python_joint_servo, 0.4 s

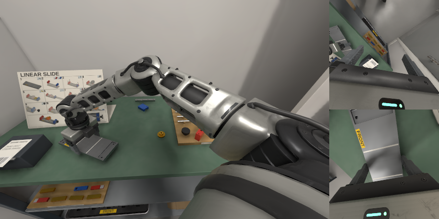R joints 99 5 -122 62 -71 57 24, 570 -20 31, 16 10 -98, 46 -89 -1, 90. L joints -35 134 53 95 125 -94 38, 422 262 300, 0 0 -100, 0 100 0, 110. Torso joints 435. Base. Head -43 36. Camera 106 -60 443, 59 -55 -59, -68 -73 0
right.servo_j([1.719, 0.091, -2.134, 1.084, -1.232, 0.993, 0.422])
right.gripper.move(0.090)
left.servo_j([-0.610, 2.336, 0.918, 1.667, 2.187, -1.637, 0.667])
left.gripper.move(0.110)
torso.move(0.435)
base.move(0.000, 0.000, 0.000)
head.move(-0.749, 0.628)

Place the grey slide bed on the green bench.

right.servo_j([1.863, 0.214, -2.227, 1.289, -1.199, 1.003, 0.835])
right.gripper.move(0.080)
left.servo_j([-0.607, 2.328, 0.916, 1.679, 2.183, -1.633, 0.671])
torso.move(0.436)
